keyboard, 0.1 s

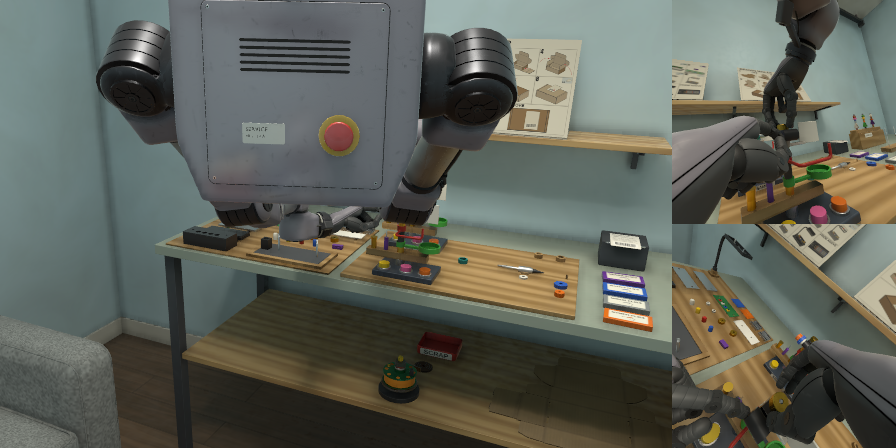R 181 391 1447, 1 100 3, 5 -3 100, 31, tips 16 23 124, 22 68 125, 5 70 125, -12 42 60, -27 39 54. L 116 466 1390, 80 59 8, -40 64 -66, 0, tips 32 -78 95, 26 -110 121, 5 -40 64, -11 -37 59, -27 -36 54. Base. Camera 1377, 1 30 95, 100 -2 0

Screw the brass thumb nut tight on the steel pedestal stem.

R> q8 x1 ring 0 0 2 little 0 0 1
